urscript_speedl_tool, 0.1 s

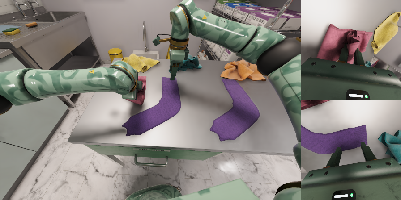R 105 286 406, 0 100 0, 8 0 100, 58. L -72 334 355, 5 77 64, 7 -64 77, 17. Base. Head -12 50. Camera 1204, 0 77 64, 100 0 0

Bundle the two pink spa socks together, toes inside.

speedl(in_tool([0.000, 0.000, 0.000, 0.00, 0.00, 0.00]), a=5) # right
rq_move(121) # right
speedl(in_tool([0.000, 0.002, -0.005, 0.00, 0.00, 0.00]), a=5) # left
rq_move(195) # left
set_base([0.000, 0.000, 0.00])
set_head([0.00, 0.00])
